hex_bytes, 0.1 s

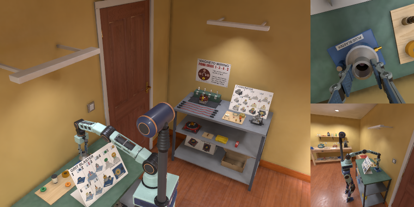R -572 1354 1618, -2 100 2, -57 0 -82, 42. Base. Camera 2307, 1 48 88, 100 -1 0

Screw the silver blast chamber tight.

800800800800800800C33800800800
